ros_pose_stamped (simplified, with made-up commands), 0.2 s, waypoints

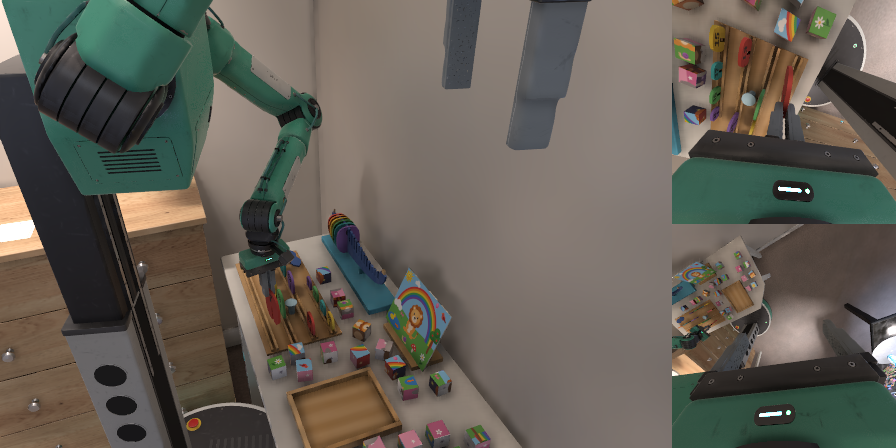R 420 -552 799, 0 0 -100, 0 -100 0, 110. L 215 88 149, 0 0 -100, -91 -42 0, 5. Base. Camera 292 -847 889, 8 85 -52, 99 -11 -2
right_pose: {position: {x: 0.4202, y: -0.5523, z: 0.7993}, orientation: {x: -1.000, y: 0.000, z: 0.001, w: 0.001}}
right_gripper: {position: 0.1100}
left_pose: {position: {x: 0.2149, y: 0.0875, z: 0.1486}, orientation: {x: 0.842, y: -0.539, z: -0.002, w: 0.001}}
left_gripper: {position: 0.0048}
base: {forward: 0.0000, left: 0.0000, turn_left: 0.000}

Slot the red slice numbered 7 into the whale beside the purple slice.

right_pose: {position: {x: 0.4201, y: -0.5519, z: 0.7995}, orientation: {x: -1.000, y: 0.000, z: 0.001, w: 0.000}}
left_pose: {position: {x: 0.2354, y: 0.1142, z: 0.1800}, orientation: {x: 0.884, y: -0.468, z: -0.002, w: 0.001}}
left_gripper: {position: 0.0000}
base: {forward: 0.0001, left: -0.0001, turn_left: -0.001}
